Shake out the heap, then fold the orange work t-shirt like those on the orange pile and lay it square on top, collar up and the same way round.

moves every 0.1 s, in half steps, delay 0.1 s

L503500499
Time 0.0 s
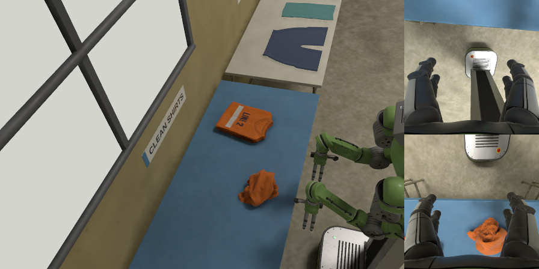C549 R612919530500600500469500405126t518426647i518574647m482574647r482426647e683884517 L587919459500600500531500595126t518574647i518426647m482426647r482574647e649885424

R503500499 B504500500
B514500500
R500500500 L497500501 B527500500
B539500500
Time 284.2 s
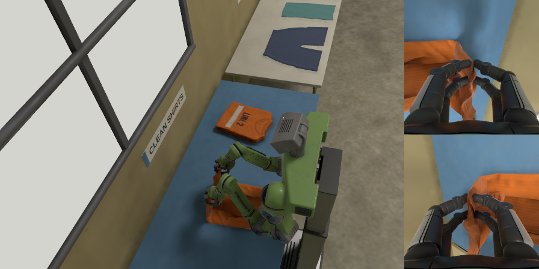C549 R474915538452587513584550476000t519491644i518507643m482508644r482492644e567906529 L458913486452587513417450524001t518509644i518493643m482491643r482508644e527917445

R547460487505498513500 L552460485504498512500
R549460486503498514500e542512502 L552458485503500514500
R549460486503500514500e537516505 L552458485503500514500
R537472489502500510500e524512504 L540468488502498510500
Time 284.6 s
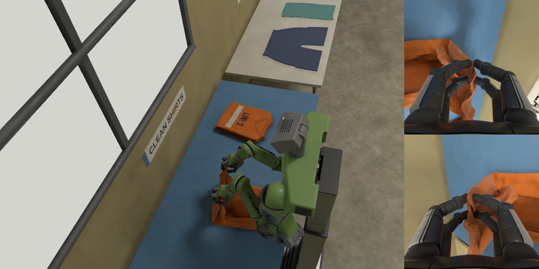C549 R484907535443581515578559478000t519491644i518507643m482508644r482492645e577908529 L469904483443581515422441522001t518509644i518493643m482491643r482508644e535915439

R516488493 Lr500461471
R501498498 L503498499500500500500
hold
hold
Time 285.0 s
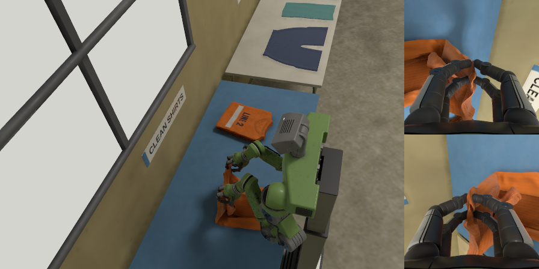C549 R487904534441579516576561479000t519491644i518507643m482508644r482492645e578909530 L473901482441579515424439521001t518509644i518493643m482491643r482508644e536915437

hold
hold
hold
hold
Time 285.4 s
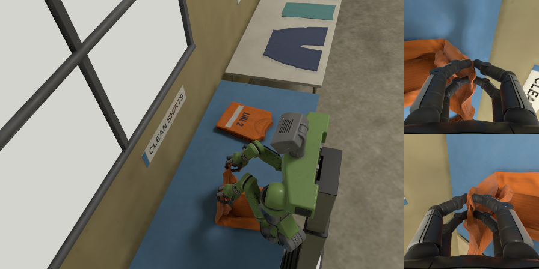C549 R487904534441579516576561479000t519491644i518507643m482508644r482492645e578909530 L472901482441579515424439521001t518509644i518493643m482491643r482508644e536915438

hold
hold
hold
hold
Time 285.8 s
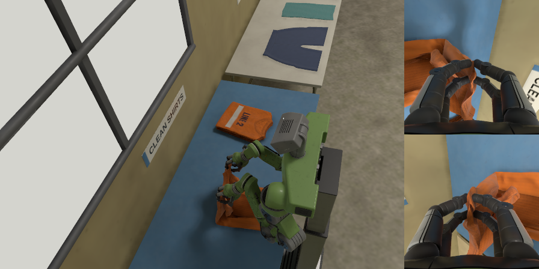C549 R487904534441579516576561479000t519491644i518507643m482508644r482492645e578909530 L472901482441579515424439521001t518509644i518493643m482491643r482508644e536915438

hold
hold
hold
hold
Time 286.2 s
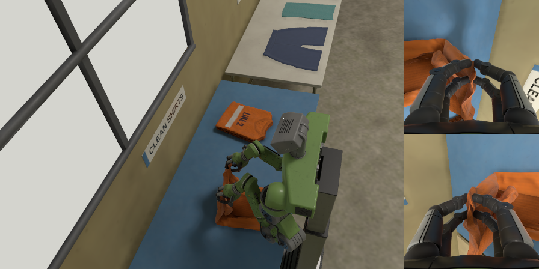C549 R487904534441579516576561479000t519491644i518507643m482508644r482492645e578909530 L472901482441579515424439521001t518509644i518493643m482491643r482508644e536915438

hold
hold
hold
hold
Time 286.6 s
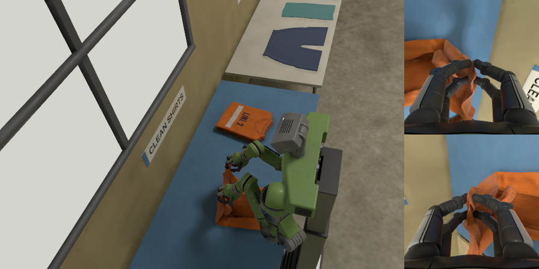C549 R487904534441579516576561479000t519491644i518507643m482508644r482492645e578909530 L472901482441579515424439521001t518509644i518493643m482491643r482508644e536915438

hold
hold
hold
hold
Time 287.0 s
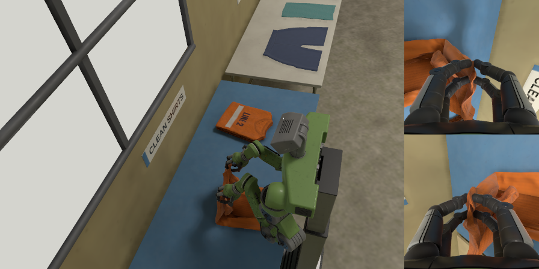C549 R487904534441579516576561479000t519491644i518507643m482508644r482492645e578909530 L472901482441579515424439521001t518509644i518493643m482491643r482508644e536915438

hold
hold
hold
hold
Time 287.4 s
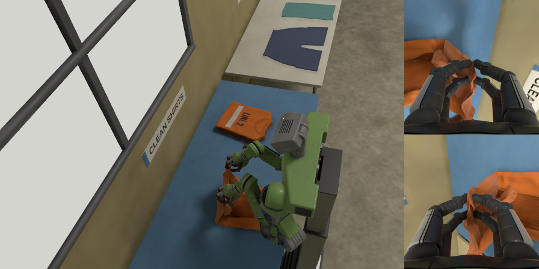C549 R487904534441579516576561479000t519491644i518507643m482508644r482492645e578909530 L472901482441579515424439521001t518509644i518493643m482491643r482508644e536915438

hold
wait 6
R502496501 L500496500
R502486501e502488501 L500486500e501488498
R503470499e502472501 L503470499e501472498
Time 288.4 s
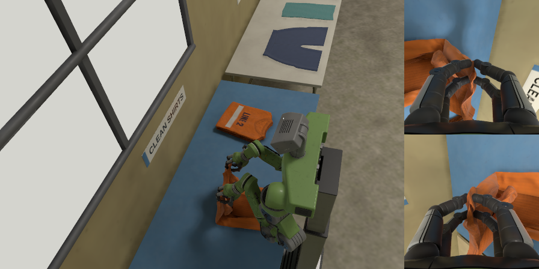C549 R487903535441579516576561479000t519491644i518507643m482508644r482492645e578907530 L472900482441579515424439521001t518509644i518493643m482491643r482508644e536913438

R501458498e500460500 L503458499e501460498
R501456498e500458500 L503454499e500458500
R502462501e504460502 L501460498e501462498
R502474501e504474500 L500476500e501476498
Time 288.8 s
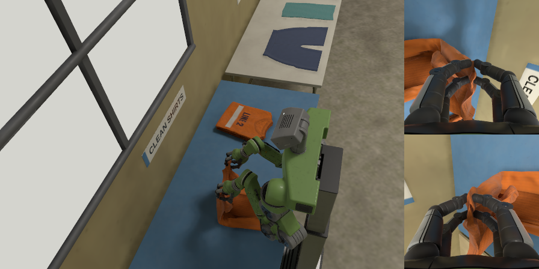C549 R487894535441579516576561479000t519491644i518507643m482508644r482492645e578899530 L472891482441579515424439521001t518509644i518493643m482491643r482508644e536904437

hold
R501498498
hold
L503498499
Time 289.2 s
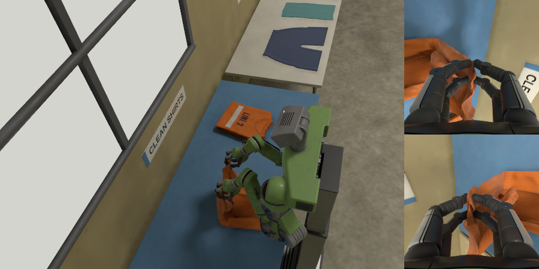C549 R487893534441579516576561479000t519491644i518507643m482508644r482492645e578897530 L472890482441579515424439521001t518509644i518493643m482491643r482508644e536903437

L503498499
hold
R500500500 L500498500
R497500501 L497500501 B499500500
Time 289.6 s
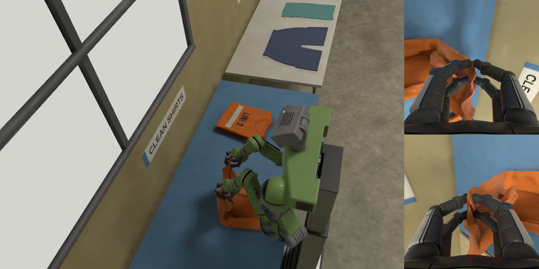C549 R487893534441579516576561479000t519491644i518507643m482508644r482492645e578897530 L472890482441579515424439521001t518509644i518493643m482491643r482508644e536903437

R497498501 L496500500 B497500500
R495498502 L495498502 B496500501
R495498502 L495498502 B496500501
R493498501 L493498501 B495499501
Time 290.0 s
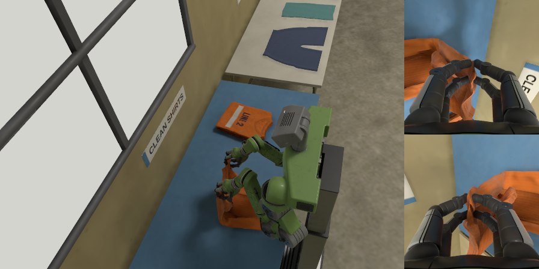C549 R486893534441579516576561479000t519491644i518507643m482508644r482492645e578897529 L472890482441579515424439521001t518509644i518493643m482491643r482508644e537903438

R490498504 L490498504 B493499501
R489498506 L487498505 B492499501
R489498506501500503500 L487498505 B492500501
R487498505 L485498505501502503500 B492500501
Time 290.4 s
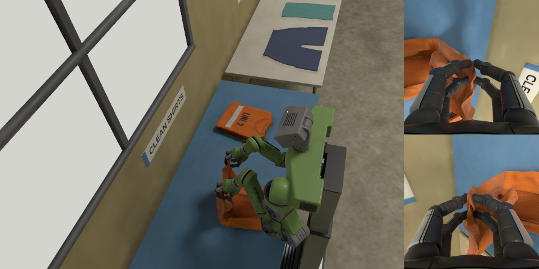C549 R486893535440579516576562479000t519491644i518507643m482508644r482492645e578897528 L472890482441579515423439520001t518509644i518493643m482491643r482508644e538903439

R482500506 L482498506 B490499501
R481498505500502500500 L480500507 B489499502
R482498508 L481498509 B489499502
R482496508 L482498508 B488499502
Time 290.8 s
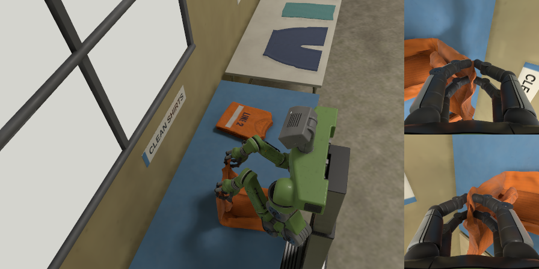C549 R486893535441579516576561479000t519491644i518507643m482508644r482492645e578897527 L472890482440579516424438520001t518509644i518493643m482491643r482508644e539904441

R479498509 L477498508 B487499502
R476498510 L476498510500502500500 B486499502
R477498508 L475498509 B486499502
R477498508 L475498509 B486499502
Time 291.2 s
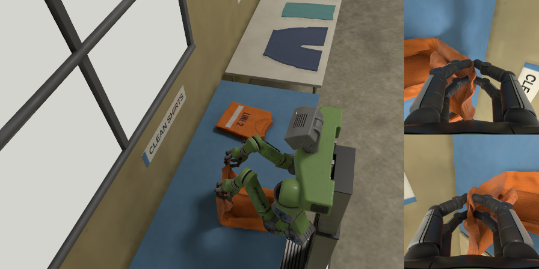C549 R486893535441579516576561479000t519491644i518507643m482508644r482492645e578897525 L472890482441579516424439521001t518509644i518493643m482491643r482508644e540904443

R476498510502502501500 L474498511 B485499502
R474498511 L472498510 B484499502
R472498510 L472498510502502501500 B484499502
R474498511499500502500 L472498510 B484499502
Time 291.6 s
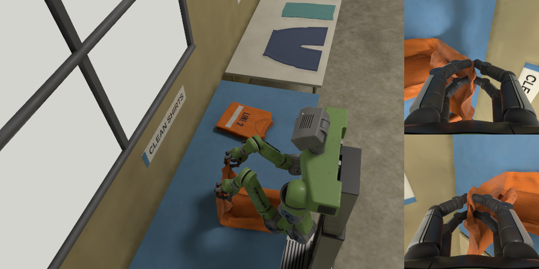C549 R486893535441579516576561480000t519491644i518507643m482508644r482492645e579896524 L472890482441579516424439521001t518509644i518493643m482491643r482508644e542904444

R471498512499502502500 L469498511 B483498503
R471498512 L469498513 B483498503
R471498512 L471496514499502502500 B483499503
R471498512 L469496511 B483499502
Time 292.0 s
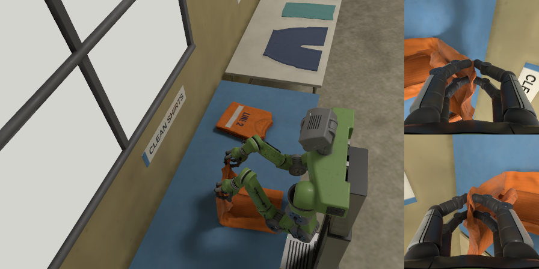C549 R486893535441579516576561479000t519491644i518507643m482508644r482492645e579896522 L471890483441579516424439521001t518509644i518493643m482491643r482508644e543903446

R470498509 L468498510 B482499502
R472498510 L469498511 B482499502
R471498512500502500500 L471498512 B483499503
R471496512 L471498512502502501500 B483498503
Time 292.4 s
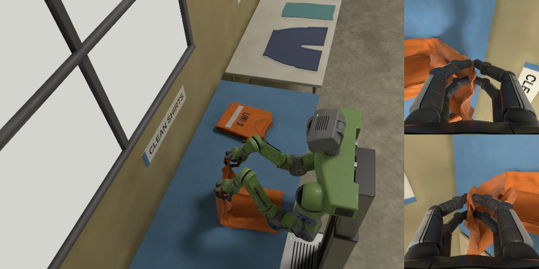C549 R486893535441579516576561479000t519491644i518507643m482508644r482492645e580895521 L471890483441579515424439520001t518509644i518493643m482491643r482508644e545903447

R469498511 L469498513 B483498503
R471500512501502503500 L469498511 B483499502
R474498511 L471498512499502502500 B484499502
R474496511 L472498510 B484499502
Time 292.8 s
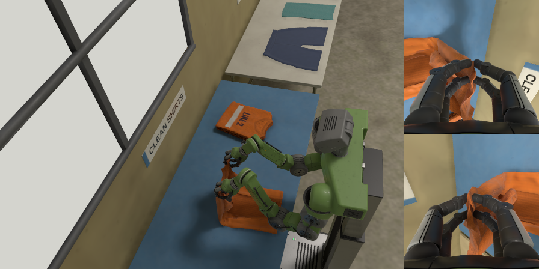C549 R486893535441579516576562479000t519491644i518507643m482508644r482492645e581894520 L471890483441579516424439521001t518509644i518493643m482491643r482508644e547902447

R474498511500500500500 L472498510 B484499503
R474498511 L472496510 B484499502
R475496509 L473496508 B485499502
R476498510499502502500 L475498509500502500500 B485499502
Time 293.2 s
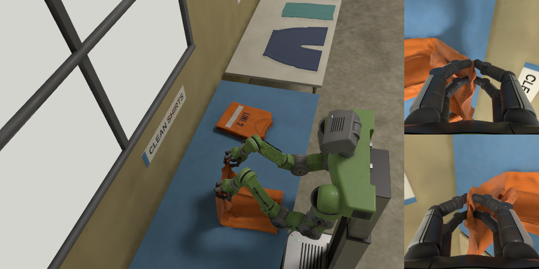C549 R486893535441579516576561479000t519491644i518507643m482508644r482492645e582892520 L471890483440579516424438521001t518509644i518493643m482491643r482508644e550900447

R477498508 L476498510 B486499502
R479498509 L476498510 B486499502
R479498509502500501500 L479498509 B487499502
R480498507 L480498507 B488499502
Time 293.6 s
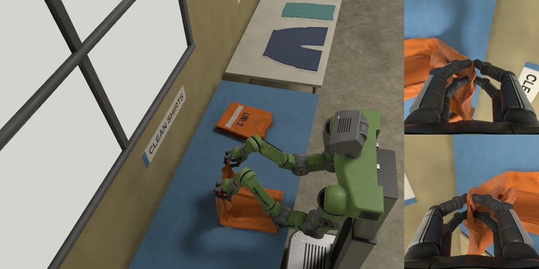C549 R486893535441579516576561479000t519491644i518507643m482508644r482492645e584891519 L471890483441579515424439521001t518509644i518493643m482491643r482508644e552898447

R482498506 L482498508 B489499502
R484498507 L482498508501502503500 B490499502
R484498507 L482498506 B490499501
R487498505500502500500 L485498505 B491499501
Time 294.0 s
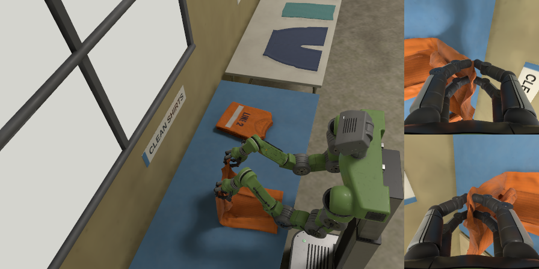C549 R485893535441579516576562480000t519491644i518507643m482508644r482492645e585889519 L471890483440579516424438521001t518509644i518493643m482491643r482508644e554897446

R489498506 L488498504 B492499501
R490498504 L490496504 B493500501
R490498502 L490498504 B494500501
R493498501 L492498503 B495500501
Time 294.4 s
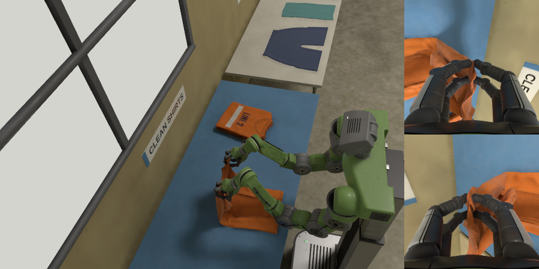C549 R486893535441579516576561479000t519491644i518507643m482508644r482492645e585888518 L471890483440579516424438521001t518509644i518493643m482491643r482508644e555896446

R495498502 L496498500 B496499501
R497498503 L497498501 B496499500
L499498502
R502498501
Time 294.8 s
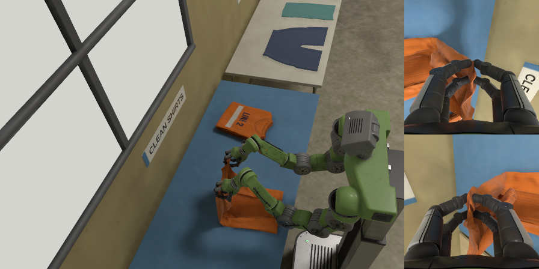C549 R486893536441579516576561479000t519491644i518507643m482508644r482492645e586888519 L471890483440579516424438521001t518509644i518493643m482491643r482508644e556895446

L501498498
hold
hold
hold
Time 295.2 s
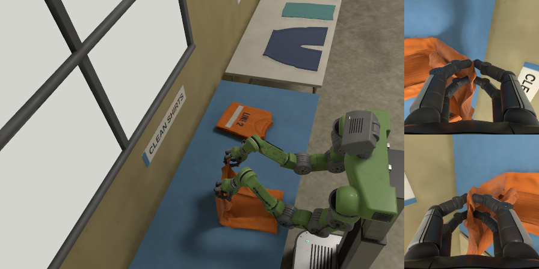C549 R485893536441579516576561479000t519491644i518507643m482508644r482492645e586888519 L471890483440579516424438521001t518509644i518493643m482491643r482508644e556895446

hold
hold
hold
hold
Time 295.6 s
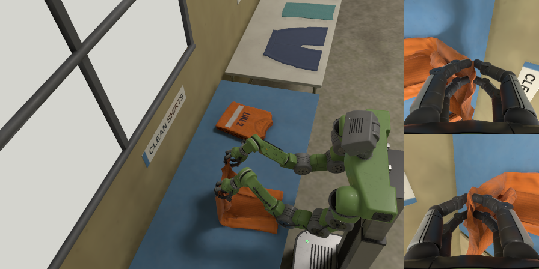C549 R486893536441579516576561479000t519491644i518507643m482508644r482492645e586888519 L471890483440578516424438521001t518509644i518493643m482491643r482508644e556895446

hold
hold
hold
hold
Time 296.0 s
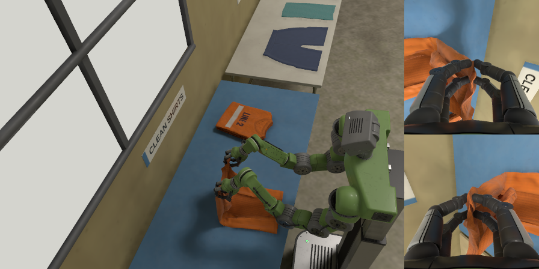C549 R486893536441579516576561479000t519491644i518507643m482508644r482492645e586888519 L471890483440579516424438521001t518509644i518493643m482491643r482508644e556895446

hold
hold
hold
hold
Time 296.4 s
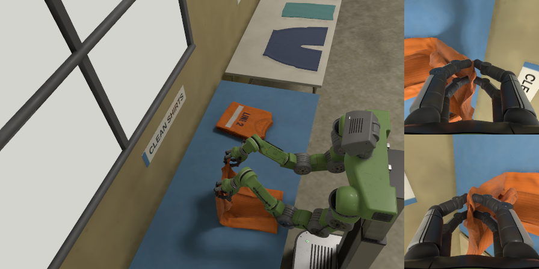C549 R486893536441579516576561479000t519491644i518507643m482508644r482492645e586888519 L471890483440579516424438521001t518509644i518493643m482491643r482508644e556895446

hold
hold
hold
hold
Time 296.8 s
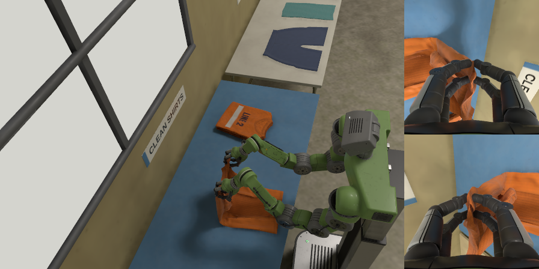C549 R486893536441579516576561479000t519491644i518507643m482508644r482492645e586888519 L471890483440579516424438521001t518509644i518493643m482491643r482508644e556895446

hold
R518498494 L518502494
R531496489 L532504490
R538496487 L540504488
R538494487 L538504487
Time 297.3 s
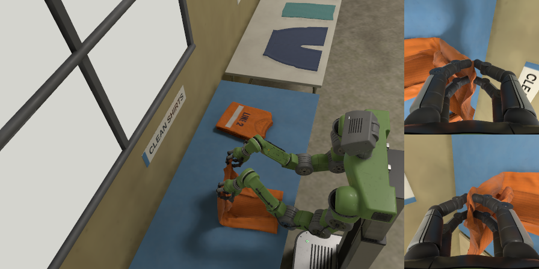C549 R490893534441579516576562479000t519491644i518507643m482508644r482492645e589889518 L476891482440578516424438520001t518509644i518493643m482491643r482508644e559898445

R537496489 L537508489
R535502489500498500500 L537510489
R538520487 L540524488
R541536489 L541536489
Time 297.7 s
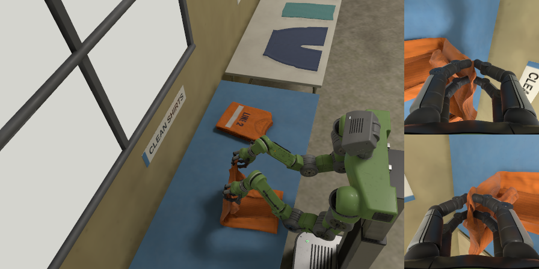C549 R498894532440579516576562480000t519491644i518507643m482508644r482492645e596892517 L484894479440578516424438520001t518509644i518493643m482491643r482508644e566902442

R546544489 L544544488
R547546487 L547546487
R546546489 L547546487
R544546488 L544546488
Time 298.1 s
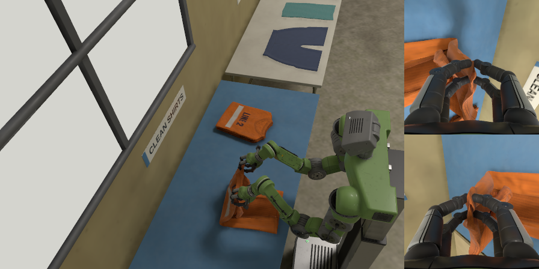C549 R508904529440579516576562480000t519491644i518507643m482508644r482492645e608900515 L493904477440578516424438521001t518509644i518493643m482491643r482508644e576910437

R544546488 L543546490
R544546488 L544546488
R544546488 L544546488
R546546489 L546546489501500498500
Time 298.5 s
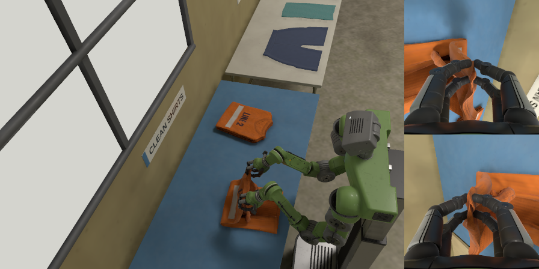C549 R517914527440579516576562480000t519491644i518507643m482508644r482492645e620905514 L502914475440578516424438521001t518509644i518493643m482491643r482508644e587916431

R546546489 L544546488
R544546488 L544546488
R544546488 L544546488
R544546488 L544546488
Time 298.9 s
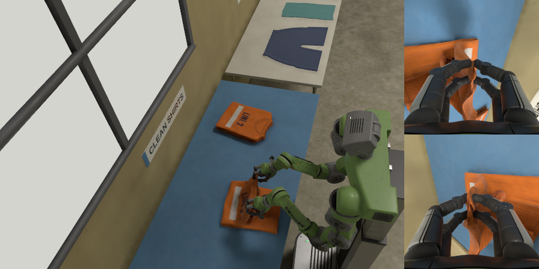C549 R526924525440579516576562480000t519491644i518507643m482508644r482492645e633909514 L512924472441579516424438520001t518509644i518493643m482491643r482508644e598919423

R544546488 L544546488
R543544490 L544546488
R544544488 L544546488
R546546489 L546546489
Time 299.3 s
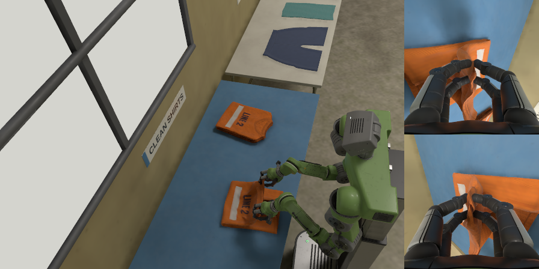C549 R535934522440579516576562480000t519491644i518507643m482508644r482492645e645910514 L521934470441579516424438520001t518509644i518493643m482491643r482508644e609920414

R546546489 L544546488
R544546488 L544546488
R544546488 L544546488
R543546490 L544546488
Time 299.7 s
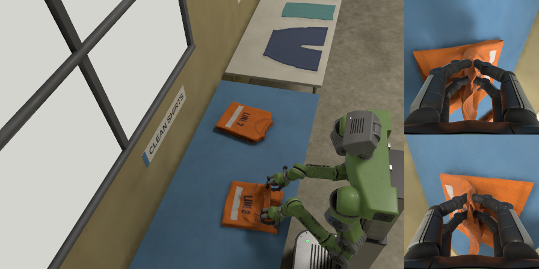C549 R545944520441579516576562480000t519491644i518507643m482508644r482492645e657909516 L530944467441579516424438520001t518509644i518493643m482491643r482508644e618919404

R543546490 L544546488
R544548488 L544546488
R544546488 L544546488
R541542491 L541544489
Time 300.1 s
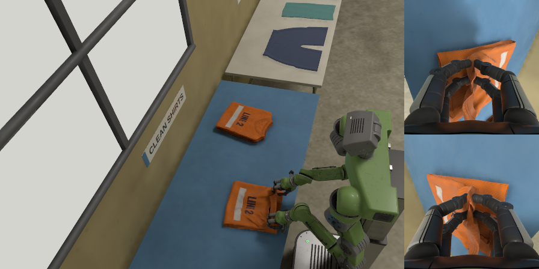C549 R554955517440579516576562480000t519491644i518507643m482508644r482492645e667907520 L540954465440579516424438520001t518509644i518493643m482491643r482508644e623916394

R526526494 L525526493
L507508499
hold
hold
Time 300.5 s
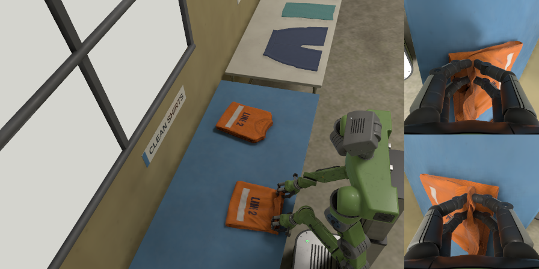C549 R557958517440579516576562480000t519491644i518507643m482508644r482492645e670906522 L543958464440579516424438520001t518509644i518493643m482491643r482508644e623915391

hold
R500500500
R500502500 L500500500
R498502499
hold
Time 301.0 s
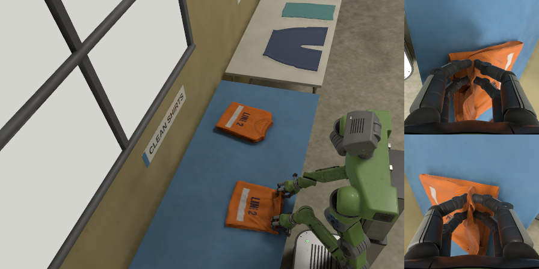C549 R557958517440579516576562480000t519491644i518507643m482508644r482492645e670906522 L543958464441579516424438520001t518509644i518493643m482491643r482508644e623915391

hold
hold
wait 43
R500502500499500493500t500527483i500465475m500463474r500538472 L498502499497500492500t500475485i500534477m500537475r500464475
R500502500497500486500t500524486i500469480m500467479r500534477 L498502499495500485500t500477487i500531480m500534478r500466478
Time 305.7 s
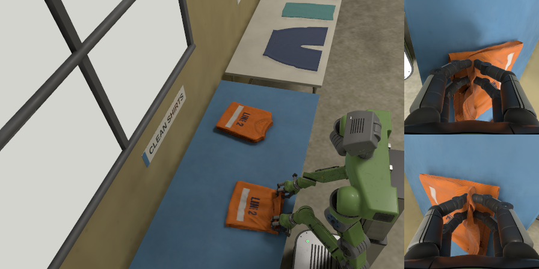C549 R557958517441579516577561480000t519491644i518507643m482508644r482492645e669906521 L543958464441579516423439521001t518509644i518493643m482491643r482508644e623916392

R500502500496500483500t500517491i500477488m500476487r500526485 L500502500496500483500t500484492i500523488m500525486r500475486
R500502500495500481500t500504498i500494498m500493497r500508496 L502502501495500481500t500497499i500505498m500507497r500493497
R500502500493502475500t500492501i500510503m500508502r500491501 L500502500492500477500t500508502i500490503m500492502r500509502
R500504500492502473500t500493502m500508503r500491502 L500502500491502475500t500508503i500489504m500491503r500510503
